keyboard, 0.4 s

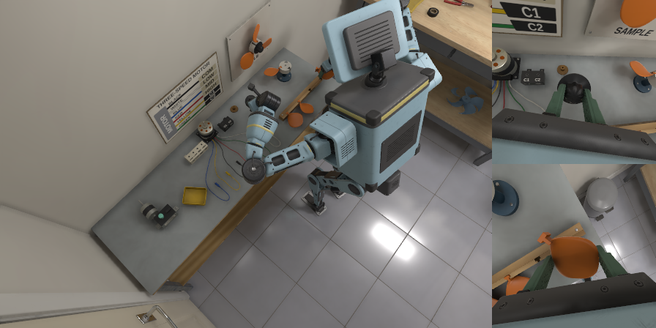R 391 1303 1079, -8 97 21, 86 -4 50, 76. L -10 1223 847, -36 76 54, 83 0 57, 32. Base. Camera 1406, -3 92 39, 100 3 0

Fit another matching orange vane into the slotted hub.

R> a62 r18 w44 q32 x5 L> x32
